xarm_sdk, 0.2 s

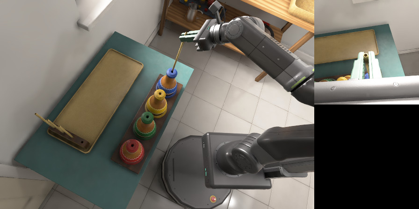R 360 -380 435, 67 -38 -64, -49 -87 0, 7. Base. Camera 524 130 991, -11 -39 -91, -99 -1 13
arm.set_servo_cartesian([360.3, -380.2, 435.1, -180.0, -50.0, -29.6])
arm.set_gripper_position(53)
base.move(0.0, 0.0, 0.0)

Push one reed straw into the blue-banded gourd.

arm.set_servo_cartesian([360.8, -380.2, 428.8, -180.0, -50.0, -29.6])
arm.set_gripper_position(46)
base.move(0.1, 0.1, 0.0)
